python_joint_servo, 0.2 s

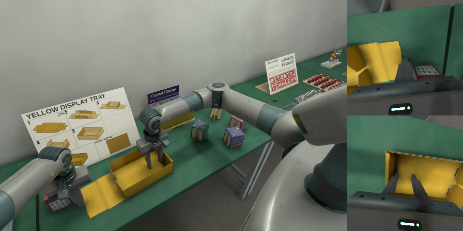R joints 81 20 -87 103 -98 92 -87, 554 -23 815, 0 0 -100, 17 98 0, 45. L joints 95 47 -107 101 -89 77 -137, 609 296 812, 0 1 -100, 17 98 1, 0. Torso joints 614. Base. Camera 114 292 1503, 56 -56 -61, -70 -71 0
right.servo_j([1.419, 0.346, -1.521, 1.801, -1.714, 1.601, -1.517])
right.gripper.move(0.045)
left.servo_j([1.663, 0.828, -1.864, 1.759, -1.560, 1.344, -2.394])
left.gripper.move(0.000)
torso.move(0.614)
base.move(0.000, 0.000, 0.000)

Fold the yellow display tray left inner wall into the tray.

right.servo_j([1.405, 0.346, -1.531, 1.797, -1.729, 1.587, -1.525])
right.gripper.move(0.046)
left.servo_j([1.664, 0.821, -1.859, 1.760, -1.551, 1.343, -2.389])
left.gripper.move(0.005)
torso.move(0.613)
